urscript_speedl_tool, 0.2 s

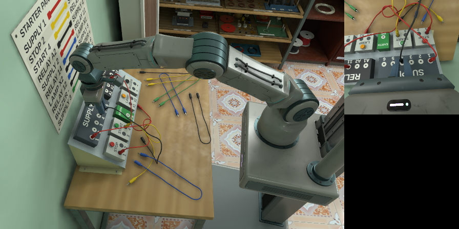R -207 718 609, 7 100 0, -6 1 -100, 10. Base. Camera 1692, 4 77 64, 100 -6 0

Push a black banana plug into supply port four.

speedl(in_tool([-0.016, 0.001, 0.018, 0.00, 0.00, 0.00]), a=5)
rq_move(255)
set_base([0.000, 0.000, 0.00])
